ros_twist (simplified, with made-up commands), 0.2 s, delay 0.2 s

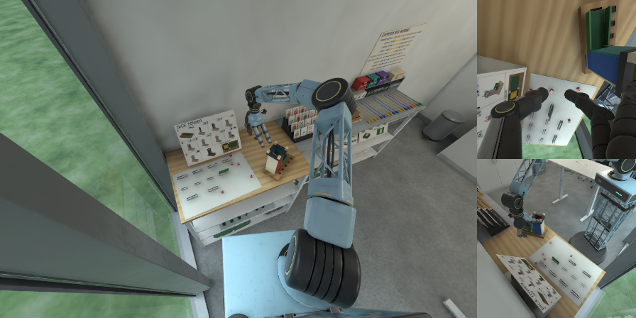R 845 21 229, -12 -1 -99, -85 -52 11, 30, tips 0 -28 176, 30 123 158, 0 26 178, -30 125 157. Camera 14 197 1087, 60 -6 -80, -10 -100 0

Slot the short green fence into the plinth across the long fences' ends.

twist: {linear: {x: -0.123, y: 0.194, z: -0.137}, angular: {x: -0.08, y: -0.05, z: -0.25}}
gripper: {position: 0.030}
thumb: {thumb_x: 0.000, thumb_y: 0.000, thumb_z: 0.000}
index: {index_x: 0.000, index_y: 0.000, index_z: 0.000}
middle: {middle_x: 0.000, middle_y: 0.000, middle_z: 0.000}
ring: {ring_x: 0.000, ring_y: 0.000, ring_z: 0.000}
